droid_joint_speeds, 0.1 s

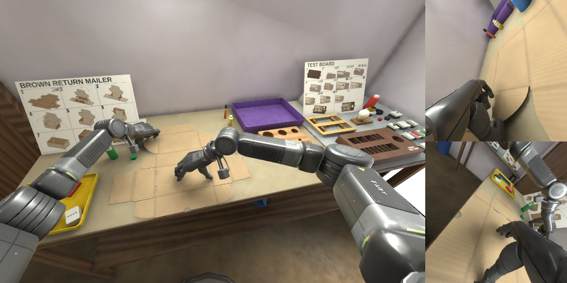R joints 71 37 -80 99 83 -50 -26, 472 -43 13, 9 3 -100, 17 98 5, 96, tips 15 -16 120, 21 106 124, 4 106 125, -13 107 122, -28 104 102. L joints 70 18 -60 46 75 -44 -48, 720 136 9, 32 8 -94, -54 83 -12, 32, tips 15 -14 108, 16 -79 108, 6 -44 75, -10 -40 66, -21 -39 59. Torso joints 249. Base. Camera 113 -21 540, 70 -18 -69, -23 -97 2

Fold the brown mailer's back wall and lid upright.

[0.00, 0.00, 0.00, 0.00, 0.00, 0.00, 0.00, 0.00, 0.000, 0.000, 0.000, 0.000, 0.000, 0.000, 0.000, 0.000, 0.000, 0.000, 0.000, 0.000, 0.000, 0.000, 0.000, 0.07, -0.01, 0.04, 0.02, 0.06, -0.11, -0.06, 0.68, 0.000, 0.000, 0.000, 0.000, 0.000, 0.000, 0.000, 0.000, 0.000, 0.000, 0.000, 0.000, 0.000, 0.000, 0.000, 0.000, 0.000, 0.000, 0.00]
